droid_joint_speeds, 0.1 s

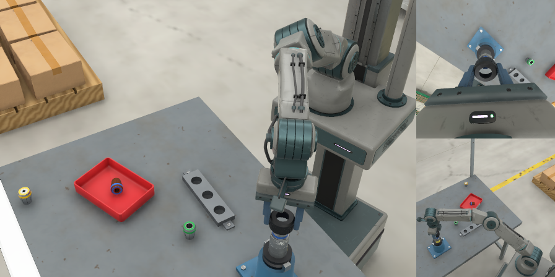R joints -6 52 41 48 -31 89 -172, 670 243 227, 0 0 -100, 46 -89 0, 50. Torso joints 512. Base. Camera 1307 595 1096, -56 -48 -67, -65 76 0

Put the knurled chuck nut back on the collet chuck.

[0.02, 0.00, -0.05, 0.19, -0.06, -0.18, 0.05, 0.64, 0.000, 0.000, 0.000, 0.00]
